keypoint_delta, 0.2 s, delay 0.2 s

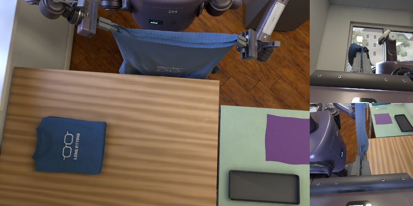R -141 788 387, 80 60 -4, -5 0 -100, 3. L 304 826 365, -80 -60 4, 5 0 100, 3. Base. Camera 2074, 1 99 14, 100 -1 0

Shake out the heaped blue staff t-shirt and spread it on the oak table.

R500519500500501496501501505 L500519499501501505500501496 B500500500
